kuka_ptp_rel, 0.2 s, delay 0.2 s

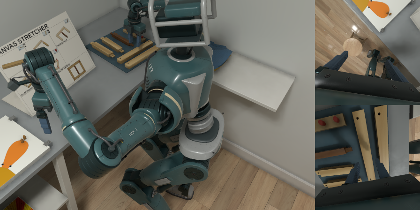R joints 128 82 -122 120 -83 93 146, 354 -371 878, -1 0 -100, -94 34 1, 44. L joints 161 71 -126 106 119 -115 49, 329 381 1072, 0 0 -100, 26 -97 0, 110. Torso joints 267. Base. Camera -139 901 1772, 18 -69 -70, -95 -31 6

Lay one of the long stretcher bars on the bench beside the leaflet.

R: PTP_REL {A1 -0.15, A2 0.06, A3 -0.07, A4 0.02, A5 -0.15, A6 -0.17, A7 -0.04}
